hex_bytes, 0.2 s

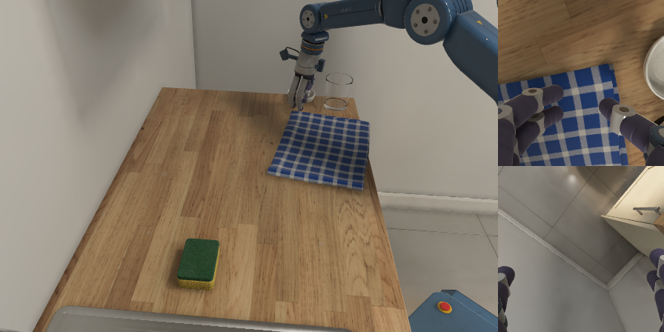R 533 419 1385, -4 100 -6, -79 -7 -61, 126, tips 0 -75 146, 12 74 147, -12 74 147. L 159 581 1091, -9 100 1, 48 4 88, 34, tips 0 26 146, 12 -25 147, -12 -25 147. Camera 646, 1 60 80, 100 -2 0

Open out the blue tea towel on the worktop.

80080080080080080000080080080080080080080080080083C80E81180D80470DB93800800800800800800800800800
